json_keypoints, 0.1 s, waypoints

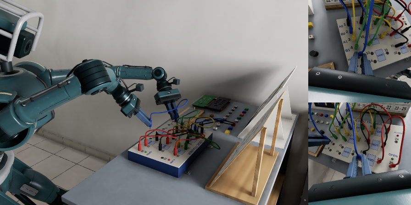R 526 -55 120, 65 -17 -74, -26 -97 0, 11. L 667 39 91, 19 -61 -77, -96 -29 -1, 11. Base. Camera 314 -1067 600, 21 91 -36, 97 -23 0
{"right": {"points": [447.5, -33.7, 208.5, 529.8, -39.4, 120.0, 521.7, -69.7, 120.0]}, "left": {"points": [643.9, 111.2, 183.6, 651.9, 34.1, 90.8, 681.6, 43.1, 91.0]}, "base": [0.0, 0.0, 0.000]}

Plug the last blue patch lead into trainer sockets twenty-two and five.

{"right": {"points": [449.4, -31.5, 181.9, 530.6, -45.3, 94.0, 524.7, -64.7, 94.0]}, "left": {"points": [642.2, 111.9, 183.6, 655.6, 35.1, 91.8, 675.2, 41.0, 92.1]}, "base": [0.2, 0.3, 0.000]}
